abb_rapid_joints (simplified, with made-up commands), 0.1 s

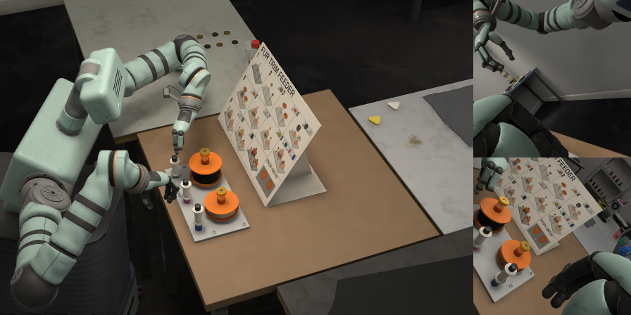R joints 91 99 -15 123 149 -99 47, 452 -221 230, 2 3 -100, 70 71 3, 32, tips 13 17 105, 18 61 105, 3 61 105. L joints 88 78 -35 132 138 -63 3, 423 68 123, -6 -30 -95, -3 95 -30, 0, tips 18 -37 68, 15 -40 104, 5 -37 62. Torso joints 43. Base. Camera 821 -1313 1428, -12 72 -68, 99 17 0
T_ROB_R: MoveAbsJ [90.9,98.6,-14.8,122.6,148.6,-99.2,47.1], v10, fine, tool0;
T_ROB_R: g_MoveTo 31.7;
T_ROB_R: Set_thumb [13.0,17.0,104.5];
T_ROB_R: Set_index [17.8,61.2,105.1];
T_ROB_R: Set_middle [3.3,61.3,105.4];
T_ROB_L: MoveAbsJ [87.7,77.7,-35.1,131.6,137.7,-62.8,3.1], v10, fine, tool0;
T_ROB_L: g_MoveTo 0.0;
T_ROB_L: Set_thumb [17.8,-37.2,67.6];
T_ROB_L: Set_index [14.7,-39.8,104.1];
T_ROB_L: Set_middle [5.3,-36.6,62.4];
Set_torso [43.3];
Set_base [0.0,0.0,0.0];

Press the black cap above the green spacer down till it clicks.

T_ROB_R: MoveAbsJ [90.9,98.5,-14.9,122.6,148.5,-99.3,47.1], v10, fine, tool0;
T_ROB_R: g_MoveTo 31.9;
T_ROB_R: Set_thumb [13.2,16.2,104.5];
T_ROB_R: Set_index [17.8,61.8,105.2];
T_ROB_L: MoveAbsJ [82.7,82.2,-31.5,133.7,141.8,-62.7,-1.2], v200, fine, tool0;
T_ROB_L: Set_thumb [17.7,-37.3,67.6];
T_ROB_L: Set_index [14.1,-39.3,104.1];
T_ROB_L: Set_middle [5.4,-36.8,62.3];
